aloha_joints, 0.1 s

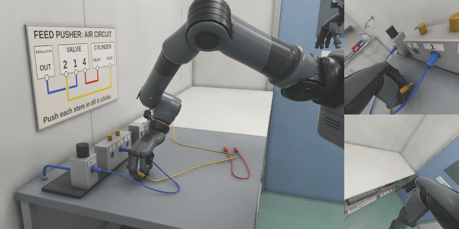R joints 81 67 -33 98 -105 102 -137, 535 -152 379, 0 0 -100, 100 0 0, 96, tips 17 -13 122, 29 106 124, 6 107 125, -18 107 121. L joints 49 126 -92 107 -101 70 -48, 221 620 16, 2 -1 -100, 67 -74 2, 21, tips 17 -28 124, 25 -65 124, 6 -65 124, -13 -40 67. Torso joints 622. Base. Camera -625 645 430, 96 -13 -26, -14 -99 0
[0.859, 2.207, -1.613, 1.863, -1.758, 1.225, -0.843, 0.21, 0.017, -0.028, 0.124, 0.025, -0.065, 0.124, 0.006, -0.065, 0.124, -0.013, -0.040, 0.067, 1.418, 1.168, -0.582, 1.713, -1.832, 1.781, -2.392, 1.00, 0.017, -0.013, 0.122, 0.029, 0.106, 0.124, 0.006, 0.107, 0.125, -0.018, 0.107, 0.121, 0.622, 0.000, 0.000, 0.000]

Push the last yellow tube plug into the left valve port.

[0.858, 2.202, -1.617, 1.860, -1.755, 1.221, -0.845, 0.17, 0.017, -0.032, 0.124, 0.025, -0.063, 0.124, 0.006, -0.062, 0.124, -0.013, -0.040, 0.067, 1.421, 1.164, -0.584, 1.711, -1.833, 1.783, -2.391, 1.00, 0.017, -0.013, 0.122, 0.029, 0.106, 0.124, 0.006, 0.107, 0.125, -0.018, 0.107, 0.121, 0.622, 0.000, 0.000, 0.000]
